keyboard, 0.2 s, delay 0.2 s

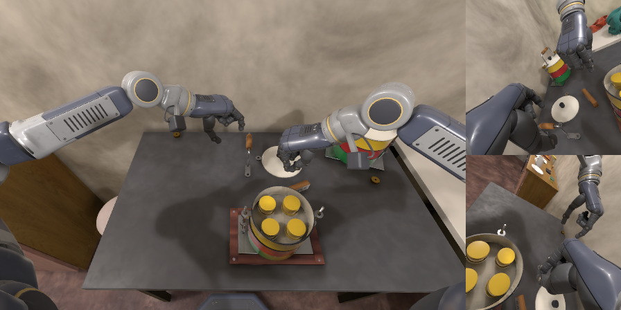R 139 417 309, 0 100 1, -93 -1 36, 0, tips 14 41 124, 17 50 125, 6 44 71, -10 40 63, -21 39 56. L -10 394 407, 30 95 6, -86 30 -41, 35, tips 15 -12 124, 15 -81 126, 7 -44 74, -10 -40 66, -21 -39 60. Base. Head 0 50. Camera 1414, 0 77 64, 100 0 0

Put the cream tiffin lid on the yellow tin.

R> a8 r7 s33 q1 thumb 0 -1 1 index 0 3 1 middle 0 0 1 ring 0 1 2 little 0 1 2 L> a17 r6 w19 k2 q8 l2
